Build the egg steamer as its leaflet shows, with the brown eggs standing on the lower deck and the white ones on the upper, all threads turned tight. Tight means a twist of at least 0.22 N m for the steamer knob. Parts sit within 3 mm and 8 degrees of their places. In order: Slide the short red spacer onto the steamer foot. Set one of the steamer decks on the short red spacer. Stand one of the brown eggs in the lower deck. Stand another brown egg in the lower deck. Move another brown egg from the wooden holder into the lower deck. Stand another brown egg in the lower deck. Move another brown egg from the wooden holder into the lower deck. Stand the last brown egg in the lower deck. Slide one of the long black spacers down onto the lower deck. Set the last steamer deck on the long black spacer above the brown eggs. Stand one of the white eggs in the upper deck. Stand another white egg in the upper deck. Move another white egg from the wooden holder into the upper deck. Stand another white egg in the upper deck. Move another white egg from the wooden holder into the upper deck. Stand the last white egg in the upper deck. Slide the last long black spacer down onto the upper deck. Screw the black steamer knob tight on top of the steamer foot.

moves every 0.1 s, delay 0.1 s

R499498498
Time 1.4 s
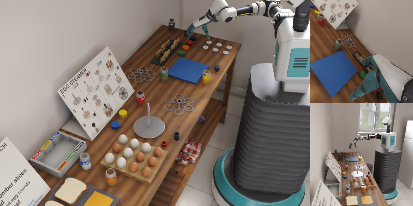C542 R559766690500600500401500514096t515488623i521606624m504606625r487607622l472604602e661728707

Rm500498500
Ri498500500m500481499r500489501l500498501
R500499499i496500500m500456485r500458494l502476507
Ri495500500m502445462r502437467l506446496
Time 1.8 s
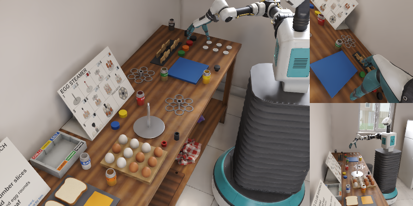C542 R559766690500600500401500514096t515488623i520606624m504594625r487599622l472602603e661729707

Rm502459456r503450448l507439468
Ri498500500m502483469r502477457l505462455
Rl501489465
Rm500499494l500500486
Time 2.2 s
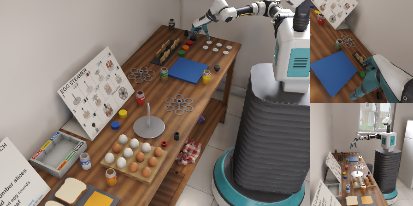C542 R559766690500600500401500514071t515488623i516605624m506544579r490540572l479538570e661728707

Rm500500496r500500498l500502495
R499495499r500500498l500501497e500504498
R499487499r500500498e498514493
R500478498r500500498l501500499e496515490
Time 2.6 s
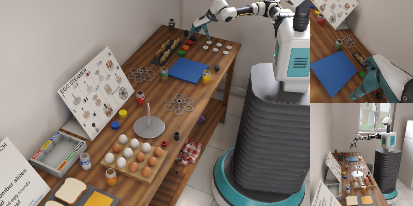C542 R559765690500600500401500514072t515488623i515605624m506544575r490539569l478539561e661729707

R500475498l501500499e494511489
R500477498e494506490
R500483498r500501499e495504490
R499490499e496505489
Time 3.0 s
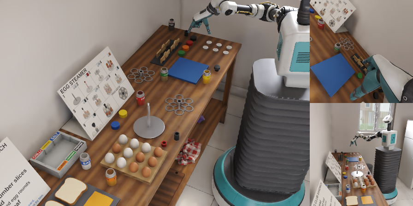C542 R559755690500600500401500514072t515488623i515606624m506544575r490539567l479539560e658734703

Rr500501499e499504493
hold
hold
hold
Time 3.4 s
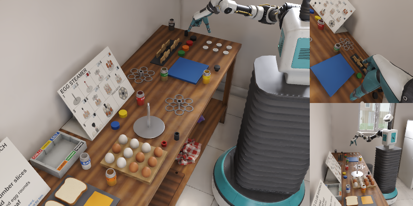C542 R559755690500600500401500514072t515488623i515606624m506544575r490540566l479539560e657737699

hold
R500498498 B501502505
B504508518
B507515534
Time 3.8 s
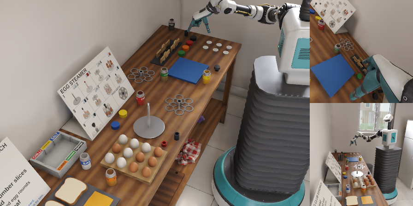C542 R557754688500600500401500513072t515488623i515606624m506544575r490540566l479539560e656736699

B510521548
B512525558
B513528565
B512528564
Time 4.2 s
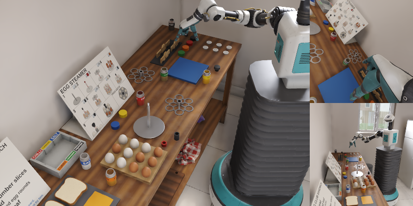C542 R536754661500600500400500497072t515488623i515606624m506544575r490540566l479539560e634737689

B511525559
B510521549
B507515536
B504508519
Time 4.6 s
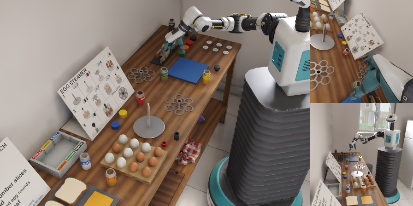C542 R517754628500600500402500480072t515488623i515606624m506544575r490540566l479539560e606736671

B503503510
B506505517
B512511533
B517516549
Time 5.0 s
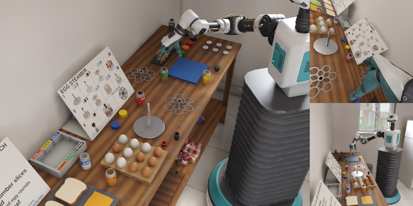C542 R513754621500600499403500475072t515488623i515606624m506544575r490540566l479539560e602736668

B520520559
B522522564
B522522564
B520520559
